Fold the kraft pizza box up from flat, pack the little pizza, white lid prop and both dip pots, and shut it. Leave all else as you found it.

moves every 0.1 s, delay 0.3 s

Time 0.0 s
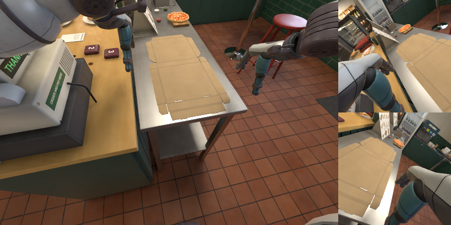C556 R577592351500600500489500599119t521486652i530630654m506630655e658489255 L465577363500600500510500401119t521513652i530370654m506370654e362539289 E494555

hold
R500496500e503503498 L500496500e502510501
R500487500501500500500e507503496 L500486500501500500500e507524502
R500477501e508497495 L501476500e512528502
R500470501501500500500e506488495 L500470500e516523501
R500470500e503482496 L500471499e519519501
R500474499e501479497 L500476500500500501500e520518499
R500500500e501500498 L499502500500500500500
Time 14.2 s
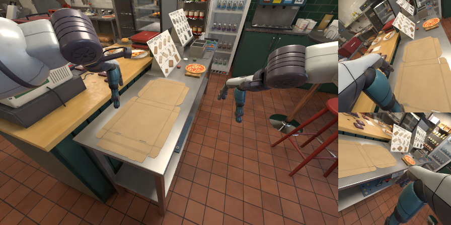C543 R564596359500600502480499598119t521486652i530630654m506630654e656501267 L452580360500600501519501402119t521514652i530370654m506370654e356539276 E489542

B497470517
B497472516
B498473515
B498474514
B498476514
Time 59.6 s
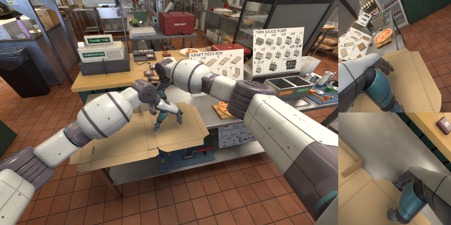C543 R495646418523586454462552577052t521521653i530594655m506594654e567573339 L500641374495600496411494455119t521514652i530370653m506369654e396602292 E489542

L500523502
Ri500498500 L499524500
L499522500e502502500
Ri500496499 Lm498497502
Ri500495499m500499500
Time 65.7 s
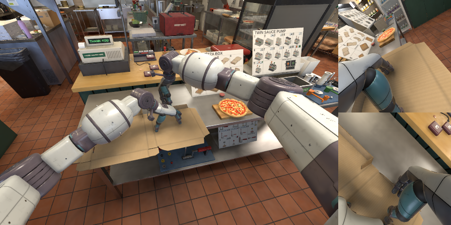C543 R500633408522586454463551578037t521529653i530587655m506587655e584570338 L501651382502600502410503456119t521513651i530370653m506369654e398608291 E489542

hold
Lt499495501
hold
hold
Lm499510502
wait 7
Lm499510502
hold
hold
Lm499511502
hold
hold
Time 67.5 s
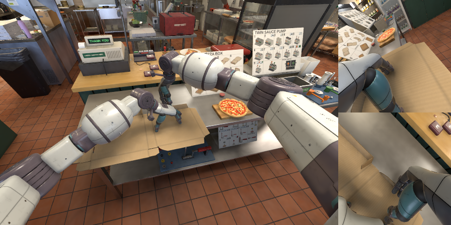C543 R500633408522586454463551578037t522529653i530587654m506587655e584570338 L501651382502600502410503456119t521514651i530370653m506369654e398608290 E489542

hold
Lm500511502
hold
R504501505t500497500i500503500m500503499
R519497512502498502500t500494500i500506500m500506499
R535492518504496505500t500491500i500509500m500509499e532494492
R546488516509492511500m500507500e554497483
R548488509513489516500e568503473 Lm499511503
R549490497516487518500
R549494487516487519500
R547498477515487519500 Lm499511502
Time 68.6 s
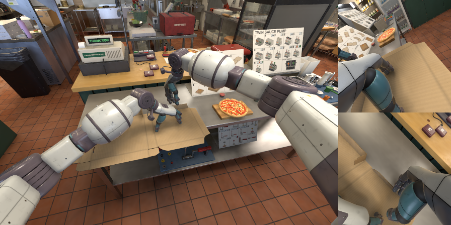C543 R510630412520589458458546578051t521523653i530594654m506594654e595568335 L501651382502600502410503456119t522514651i530370653m506369654e399608290 E489542

R545502471515486519500
R543505466515486519500
R541507463515486519500e561500435
R537510463513487518500 Lm500511502
R533512465512488517500
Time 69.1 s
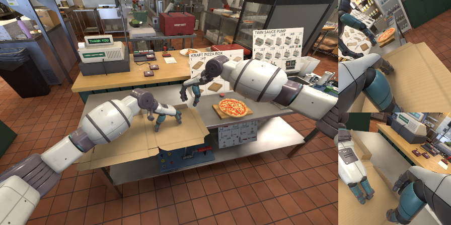C543 R534626406495599490431504572056t521520653i530596654m506596654e632573311 L501651382502600502410503456119t522514651i530370653m506369655e398608290 E489542

R526515471511490516500
R521517476509491514500e520503464
R516519480508492512500e513506472
R514521482508492511500
R511527484508492511500 Lm499512502
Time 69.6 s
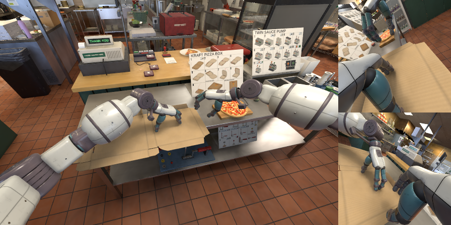C543 R551629389468594512422466552056t521520653i530596654m506596654e656573282 L501651382502600502410503456119t521514651i530370653m506369654e398608290 E489542

R508532486508492511500
R504536488508493510500
R498541492505496507500e489541487
R493542496e485543491
R487531501e484537496
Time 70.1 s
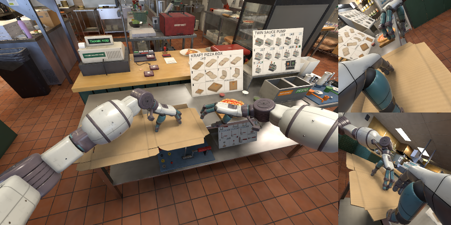C543 R557639380449584521424445535056t521520653i530596654m506596654e660581270 L501651382502600502410503456119t521514651i530370653m506369654e398608291 E489542

R484516505e486527500
R483502508e490514505
R484498506499500499500
R491490505499500497500
R497485504499499496500
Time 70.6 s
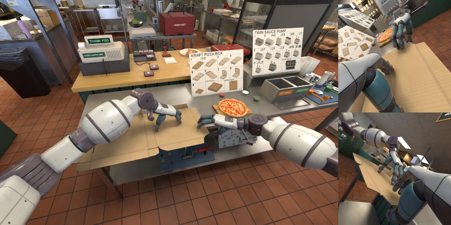C543 R553654377443579523426439529056t521520653i530596654m506596654e653599266 L501651382502600502410503456119t522514651i530370653m506370654e398608290 E489542

R497483507498497496500t501504500
R494486511498494495500t501505500
R491487517498491495500t501507500 Lm500511503
R489489519499489496500t500510500
R487492520498488496500t500511500
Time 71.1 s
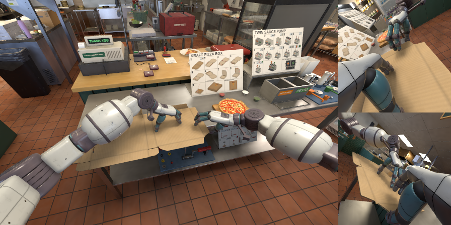C543 R549649379446582520423443529061t521515653i530596654m506596654e653597270 L501651382502600502410503456119t521514651i530370653m505370654e398608290 E489542

R486493519499488496500t500512500
R483493516499490495500t497514499e481498530
R480493512499493494500t495517499
R477495504499496493500t497518498
R474499499499499493500t498519498 Lm501510502
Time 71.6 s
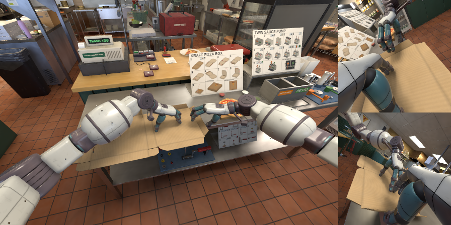C543 R545644386449586509416449515064t526511654i530596654m506596654e644597283 L501651382502600503410503456119t521514651i530370653m506370655e398608290 E489542

R473505497499500493500t499520498
R475508498499500493500t501519498 Lm502510502
R483509498t503518498
R491507499t505514499
R498498500t504506500 Lm502510502
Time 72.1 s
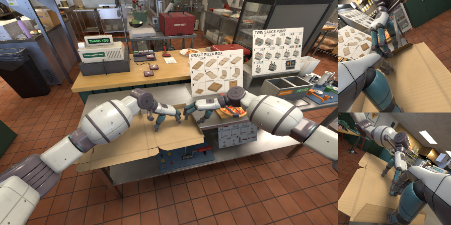C543 R535643388459591505409459511059t518517653i530596654m506596654e639595292 L500651382502600503411503455119t521514651i530370653m505370655e398608290 E489542

R501488500t502496501m500502501e505491500
R505476497500500500500t501490501
R509470495t500487501
R507481495t499489501
Lt499495501
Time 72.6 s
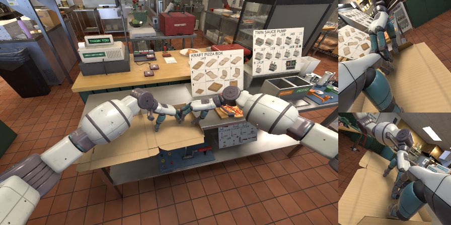C543 R531643386463593504408462511040t522535652i530596654m506595654e639594294 L501651382502600502411503455119t521514651i530370653m505370655e398608290 E489542

R500502502
Lt500495501m502510501
hold
hold
hold
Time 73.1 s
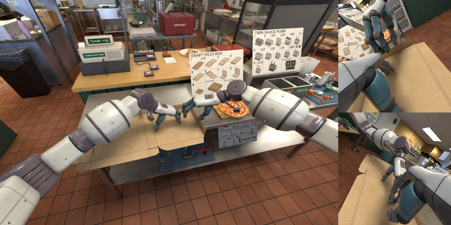C543 R534634384463593505408463511055t521520653i530596654m506597655e643589293 L500651382502600503411503455119t521514651i530370653m505370655e398608290 E489542

R501500501
hold
Lm502510503
hold
hold
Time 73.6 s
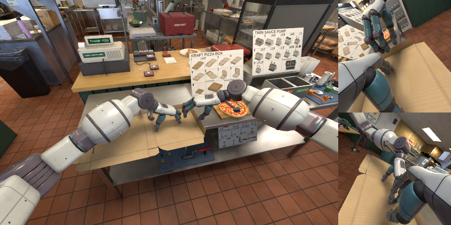C543 R534633384463593505408463510056t521520653i530596654m506597655e643589292 L501651382502600502411503455119t522514651i530370653m506370654e399608290 E489542

hold
hold
hold
Lm502510503
hold
hold
hold
hold
hold
hold
Lm502510502
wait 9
Lm501509501
Lt499495501
hold
hold
hold
R492488490500503501500 L499506498
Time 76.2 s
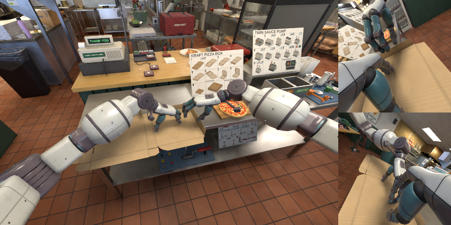C543 R534633384463593504408463510056t521520653i530596654m506597655e643589292 L500651382502600502411503455119t522514651i530370653m506370654e398608290 E489542

R484476477500507501500 L498496499m502509503
R475475461501514501500 L496489506
R470484451502519502500e528469477 L494485514t500502501
R471493452502518503500e523471481 L495489518t500504500m499495499
R477498463501514504500e514481488 L496497517m498492498
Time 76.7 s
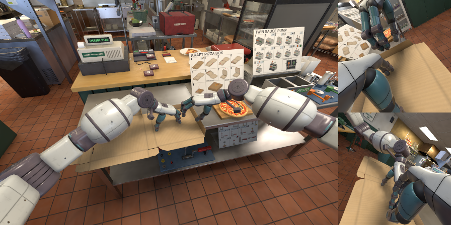C543 R530627377463593507409462516056t521520653i530596654m506597655e646586288 L500650381501600501410501455116t521509652i530370653m507376656e398607289 E489542

R481502472500511503500 L496502517t501502500
R482504474500510503500 L495504516m499496499
R482505473501510502500e500518488 L496505514
R482509473501511502500e496530486 L497505510500501500500
R482513475501512502500e493538485 L498507508
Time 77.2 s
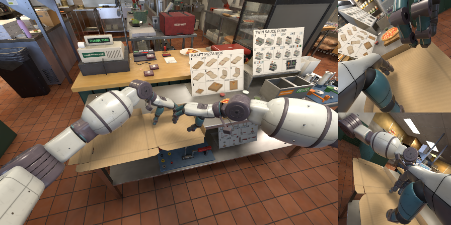C543 R518624359463591518418459539056t521520653i530596654m506597655e655575281 L497646390500600500410500456119t521514652i530370653m506371655e401603294 E489542

R482515477502512502500 L497509508
R483522482502513502500e487547483 L498511508
R486535489502515503500e481556478 L498513506
R488546495501515503500 L499514503
R491550501501511501500 L499515501
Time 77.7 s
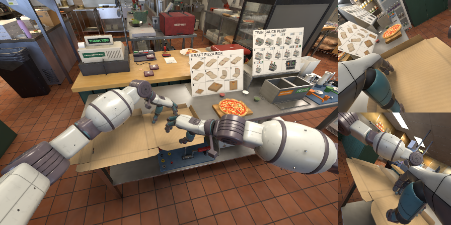C543 R508630347465590527428455553056t521520653i530596654m506597655e653590275 L496649395500600500410500457119t522514652i530370653m506370655e405603297 E489542

R494546507502505501500 L499518500
R498535510506501504500
R501522509509500509500
R501509512509500509500 L499517500
R499501515506500506500
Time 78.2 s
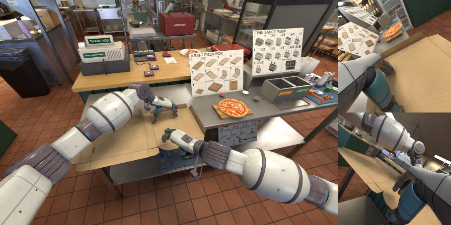C543 R504650347466587535440452563056t521520653i530596654m506597655e643615265 L496651397502600502410503457119t522515652i530370653m507370654e406604297 E489542

R498492512502500502500 Lt499498501m498498502
R499488504499500498500
R500483502497500496500 Lt500497501m498497502
R499481504496500496500
R497481510495500496500t500505500
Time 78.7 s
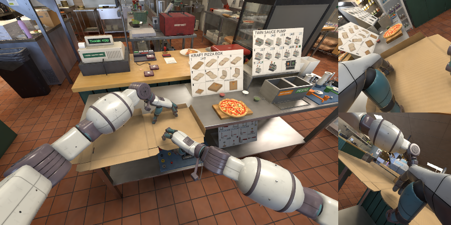C543 R504652352458580543445440557056t521519653i530596654m506597655e640622257 L496651397502600502410503457119t521515651i530370653m506371653e406605297 E489542

R496483514495500496500t499508500
R495485519495500495500t498511499e497481534 Lt500497501m498496501
R494488522496500495500t497515499e495483534
R494493526496499495500t495518498e492486532
R494499526496499496500t495521498e490491529 Lt505499500m501498501
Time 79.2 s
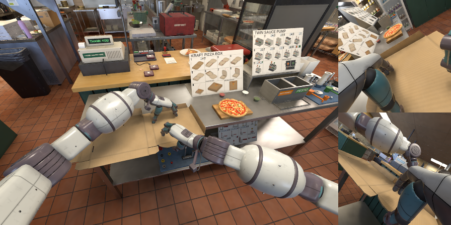C543 R503644354464585538441448562066t524509654i530596654m506597655e642616267 L496650398502600502410503457119t520514652i530370653m505370654e405604297 E489542

R494504526496499496500t494521498e488494526 Lt506500500m502498501
R494509524496500496500t495520498e487497523 Lt507500500m502499501
R494515522496500495500t496518498e486499519 Lt508500501m503500501
R495519520496500496500 Lt508500501
R496517515498499498500t496516498 Lt509500500m504500501
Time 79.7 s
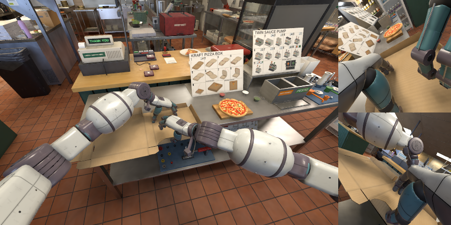C543 R500642362469590532438456565060t523516653i530596654m506597655e638610281 L496651398502600503410503457119t517512652i530370653m503368654e405604297 E489542

R498510510 Lt508500500m504501501
R500498504t498504500 L501517498
R501486502t499499501
R502471499t500495502 Lt507498501m503502502
R502463496t500493501 Lt507497501
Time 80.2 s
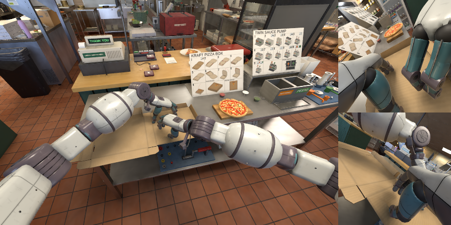C543 R499647368474593526436463567043t519533651i530596654m506597655e633610287 L496651398502600503410503456119t521514651i530370653m505368654e406604297 E489542

R502472497t501491501
R501488500t502491501 Lt507496501m502503502
Lt507495501
Rt502496500
Lm502504501
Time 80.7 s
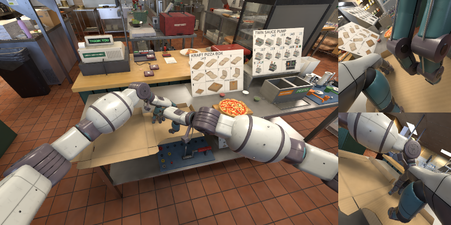C543 R499633366474593527436462567051t519525653i530596654m506597655e636605289 L495651398502600503410503456119t522514651i530370653m506368654e406604297 E489542

Lm502505501
Lt506496501
Lm502507502
hold
Lm502507502
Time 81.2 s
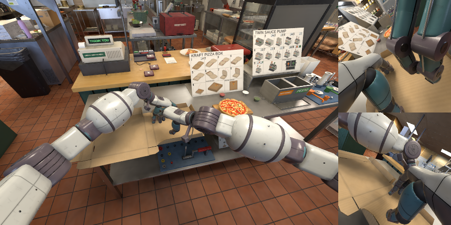C543 R499633366474593527436462567056t521520653i530596654m506597655e636605289 L495651398502600502410503457119t522513651i530370653m506367654e406604297 E489542

Lm502508502
hold
Lm502509503
Lt505496500
Lm502510503
Lt506496501
Lt504496501m502510503
hold
Lt503495501m502510502
hold
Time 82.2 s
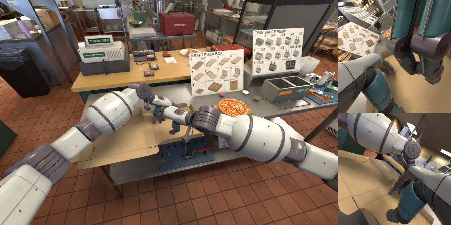C543 R499633366474593527436462567056t521520653i530596654m506597655e636605289 L496651398502600503410503456119t523514651i530370653m506369654e406604297 E489542

hold
hold
hold
Lm502511502
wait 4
Lm503511502
hold
R497497499 L500512497m503512502
R491486494 L500502496
R482479486 L498487496
R472480477501500501500e481511511 L494468496t500499501m502509502e491482506
R464487470e474519509 L482457496t497503501m499497500
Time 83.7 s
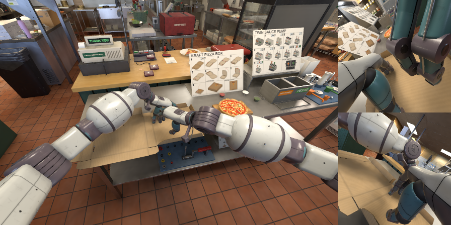C543 R499633366474593527436462567056t521520653i530596654m506597655e635605289 L496651398502600502410503456119t523513651i530370653m505369654e406604297 E489542

R461492467502501501500e469525507 L464462492t496504500m498491498
R461496467502501501500e466529505 L449476488m498491498
R460500467502500502500e464530504 L440488487
R460502468e462530503 L438498487
R460504468501500502500e459530501 L437505487
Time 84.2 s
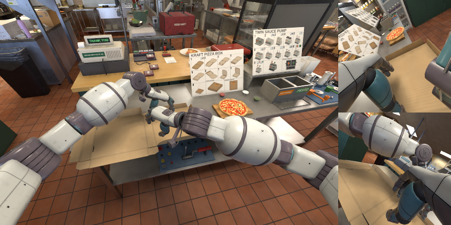C543 R485624354472592529436460566056t521520653i530596654m506597655e625612293 L489637395500600501410500457119t523513652i530370653m507376656e398597297 E489542

R461507469502501502500e458530497 L438510487
R461513470 L440517487
R463520475502500501500 L447524489499501500500
R467530481502500501500 L459531492
R475540489502500502500 L473535494
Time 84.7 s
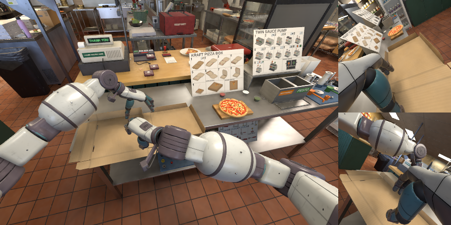C543 R465625338470590531438456565056t522520653i530596654m506597655e606626294 L458635389500600501410500457119t522513652i530370653m506370654e379596283 E489542

R483544497e493517479 L487532497
R490543504e500510483 L494527499
R495539506e503507487 L499522500
R498531506502500503500e506508483 L499518499
R500522506507500507500 L499517499m499499501
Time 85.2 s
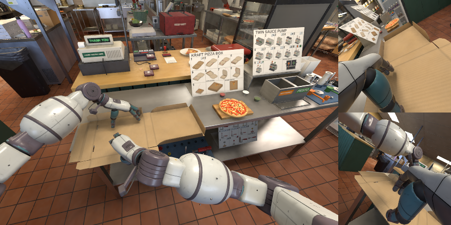C543 R450640330468589534439454564056t522520653i530596654m506597655e593639286 L440648385500600500410500457119t522513652i530370653m506370654e373600274 E489542

R501513510510500510500
R500506515509500509500 Lm499499502
R498496516
R497488511500500500500 Lt501500500m498498502
R497482506497500498500
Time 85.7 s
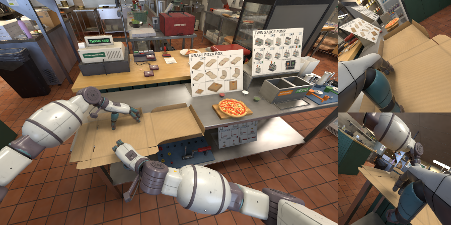C543 R448653334463584539442446561056t522520653i530596654m506597655e596644277 L439652386502600502410503457119t521514652i530370653m507370653e373602274 E489542

R498480505497500497500e495489524 Lm498498502
R498480507496500496500t499505500
R497481511496500496500t499508500 Lt501500500m498497502
R495483515496500496500t498510499
R495486520496500496500t497512499 Lt502500500
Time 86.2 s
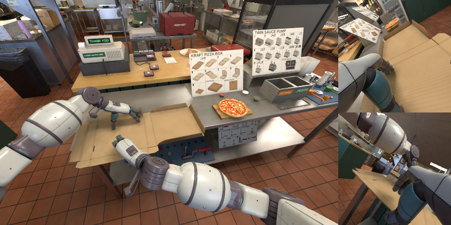C543 R447648338460582542444442559062t522514653i530596654m506597655e595643280 L439651386502600502410503458119t521514652i530370653m506371654e373602274 E489542

R494489523496500496500t497514499 Lt502499500
R494493525496500496500t497515499
R494497525496500496500t496516499e490484525 Lt503499500m499497500
R494501525496499496500t496517498e491485523 Lt504497500
R494505525496499496500t496518498e491487519 Lt505495501
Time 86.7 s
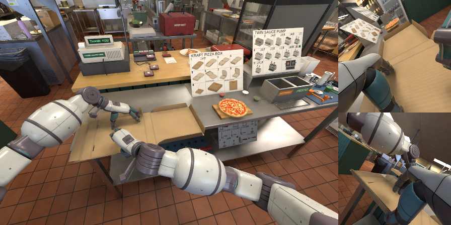C543 R445641344465586537441449563063t523513654i530596654m506597655e591637291 L439651386502600503409503458119t520513651i530370653m505370655e373602274 E489542

R494511524497500496500t496518498e490491514 Lt506495502
R494515522497500496500t496518498e491493511 Lm500499501
R495522519497500496500t496519498 Lt508496502m501500501
R496522517498499497500 Lm501501501
R498521514t495518498 Lt508496501m503502501
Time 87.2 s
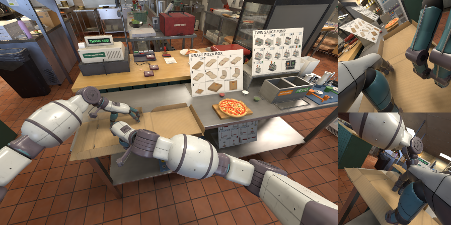C543 R443642353471591531438458566060t523516653i530596654m506597655e586632301 L439651386502600502409502458119t518512651i530370653m504367654e373602274 E489542

R498516513t495518498 Lm504504501
R498506513 Lt508497501
R499492511 Lm505505502
R500472507t494518498e502492508 Lm505506502
R501466502e502489510 Lm505506502
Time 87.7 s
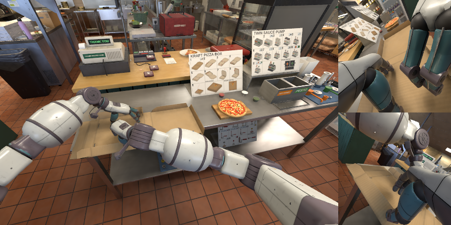C542 R442644356476594525436466568056t523519653i530596654m506597655e582629305 L439652387501600503410502457119t521512652i530370653m502366654e373602275 E489542

R501477499t499500500e501492507 Lm504507502
Rt503488501 Lm503507503
Rt504486502 Lt503496501m503508503
R499501502500500500500t503489501 Lt503496501
Lt502496500m503509502
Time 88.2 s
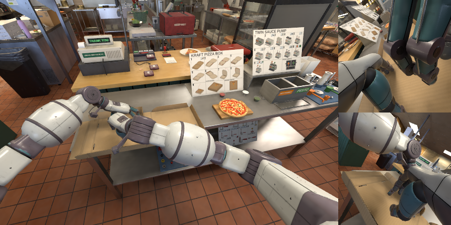C543 R442633355474593527436463567041t517535652i530596654m506597655e582626307 L439651386501600502410502457119t524513652i530370653m506367653e373602274 E489542

hold
Lt502496501m503510502
Lt503495502m503511503
hold
Lt501494502m503511503
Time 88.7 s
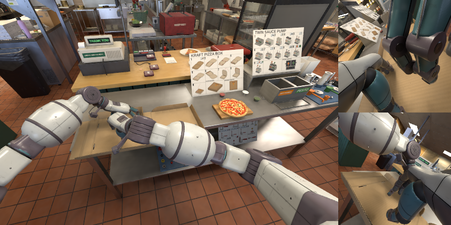C543 R442633355474593527436463567055t521521653i530596654m506597655e583626307 L439651386502600502410502457119t524513651i530370653m506367654e373602274 E489542

Lt501494501
Lm503511502
Lt500495501m503512502
Lt500495501
Lm503513502
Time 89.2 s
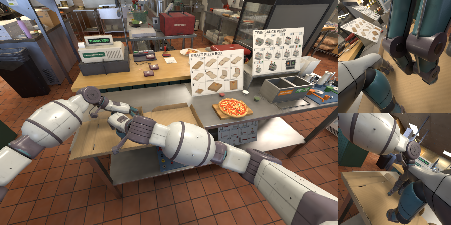C543 R442633355474593527436462567055t521520653i530596654m506597655e582626307 L439651386502600502410503457119t523513651i530370653m506368654e373602273 E489542

Lt499495500m503513502
Lt499496500m503514502
Lt499495501m503514503
hold
Lm502514503
L499517497
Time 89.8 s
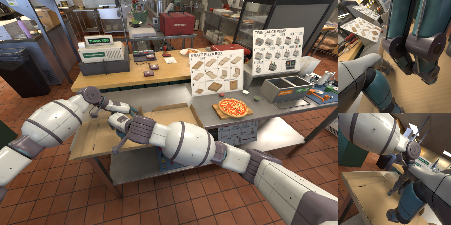C543 R442633355474593527436462567055t521520653i530596654m506597655e582626307 L439651386502600502410503456119t522514651i530370653m506369654e373602274 E489542

Lt499493501
hold
hold
Lt499494501
hold
Lm503515502
Lt498494501
hold
hold
hold
hold
Lm502515502
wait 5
Lt498493501
Lm503516502
hold
hold
hold
Lm502515503
hold
hold
Lm501514503
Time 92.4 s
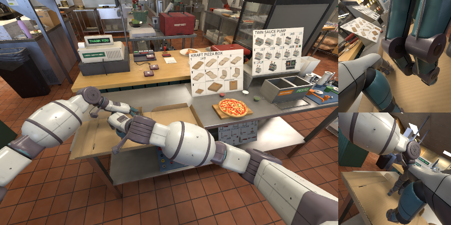C543 R442633355474593527436462567055t521520653i530596654m506597655e582626307 L439651386502600502410503456119t521513651i530370653m506371654e373602274 E489542

hold
hold
Lm501513502
hold
Lm501512502
hold
hold
hold
Lm501511502
hold
hold
hold
Lm502510502
hold
Lt499495501
Lm501510502
hold
Lm501509502
hold
Lt500495501
hold
hold
Lm501508502
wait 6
Lm501507501
hold
R502499500500499500500
R511488496500494501500 Lm501507502
R522479490500488501500
R533480485500481502500 Lm501507503
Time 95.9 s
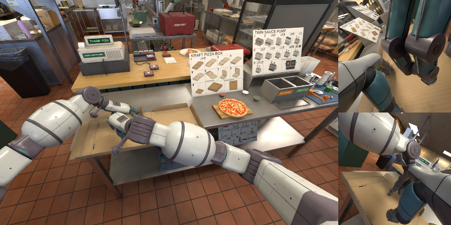C543 R442633355474593527436462567055t521520653i530596654m506597655e582626307 L439651386502600502410502457119t521512651i530370653m506370654e373602274 E489542

R539490481500476502500 Lt500495501
R542498479500473503500e573453496
R542501480500473503500
R539505483499475503500
R536509485499477502500 Lt501496501
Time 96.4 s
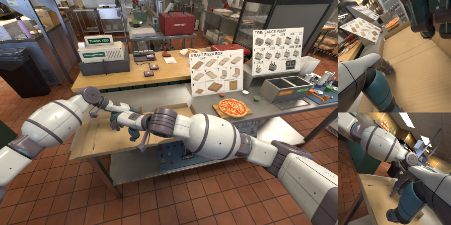C543 R455625347465591521421460546056t521520653i530596654m506597655e602616308 L439651386502600502410503457119t521512651i530370653m506370654e373602274 E489542

R529515490498479502500
R522521496498481502500
R516526500498483502500
R510529503499486502500e500514492
R505534507499490501500e493529490 Lm501506502
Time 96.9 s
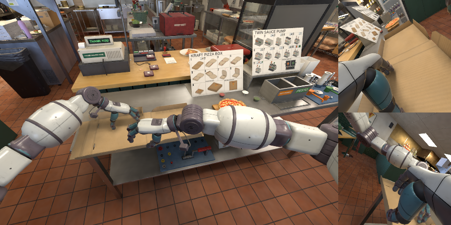C543 R472628338456589507411455512056t521520653i530596654m506597655e628592306 L439651386502600502410503457119t521512651i530370653m506370655e373602274 E489542

R501532513499494501500e490528493
R498519521
R497506526t500499500
R496502526
R494499525t500497500i500502500m500502499
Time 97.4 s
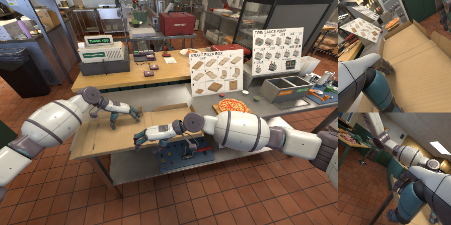C543 R476642340453588498412453496056t521520653i530596654m506597655e628596303 L439651386502600502410503457119t522512651i530370653m506370655e373602274 E489542

R490496522t500497500i500503500
R485494519t500497500m500502500
R481495516t499495500i500504500m500504500e483497515
R478496511i500502500m500503500
R476497506t498495500i500504500m500505500 Lm501505502
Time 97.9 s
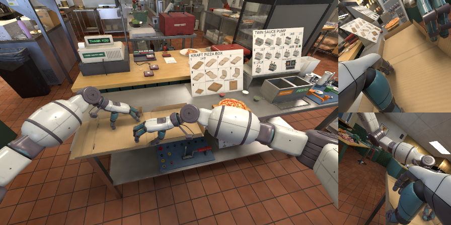C543 R473641351453588498412453496061t522517653i530599654m506598654e622599307 L439651386502600502410503457119t522512651i530370653m506370655e373602274 E489542

R476499501t499498500i500502500m500502500
R478500497t499496500i500505500m500505500
R480502493t499498500i500503500m500503500
R482503490t500496500i500506500m500505500
R485504487t500498500i500503500m500503500e494499504
